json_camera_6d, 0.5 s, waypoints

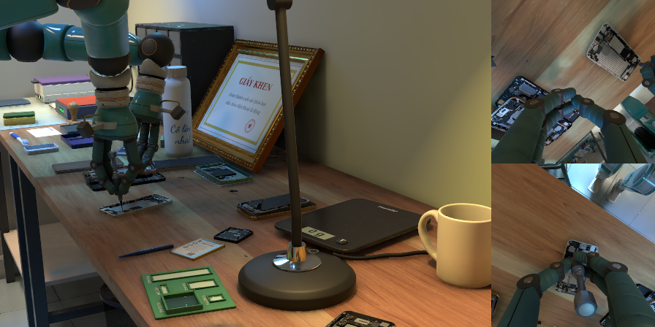R -229 39 1231, 3 97 25, -86 -10 49, 3, tips 0 -9 145, 12 9 146, -12 13 145. L -223 -1 1384, -18 98 1, -34 -5 -94, 0, tips 0 6 145, 12 -4 146, -12 -3 146. Base. Camera 391, -2 -97 -25
{"right": {"position": [-0.229, 0.039, 1.231], "rotation": [-0.502, 0.232, -0.833, -0.864, -0.098, 0.493], "gripper": 0.003, "thumb": [0.000, -0.009, 0.145], "index": [0.012, 0.009, 0.146], "middle": [-0.012, 0.013, 0.145]}, "left": {"position": [-0.223, -0.001, 1.384], "rotation": [0.922, 0.174, -0.345, -0.341, -0.052, -0.939], "gripper": 0.000, "thumb": [0.000, 0.006, 0.145], "index": [0.012, -0.004, 0.146], "middle": [-0.012, -0.003, 0.146]}, "base": [0.000, 0.000, 0.000]}

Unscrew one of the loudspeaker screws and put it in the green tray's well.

{"right": {"position": [-0.228, 0.037, 1.231], "rotation": [-0.506, 0.230, -0.831, -0.862, -0.100, 0.497], "gripper": 0.000, "thumb": [0.000, 0.005, 0.138], "index": [0.012, 0.003, 0.144], "middle": [-0.012, -0.005, 0.137]}, "left": {"position": [-0.223, 0.000, 1.384], "rotation": [0.922, 0.174, -0.345, -0.341, -0.052, -0.939], "gripper": 0.000, "thumb": [0.000, 0.004, 0.144], "index": [0.012, -0.002, 0.145], "middle": [-0.012, -0.002, 0.146]}, "base": [0.000, 0.000, 0.000]}
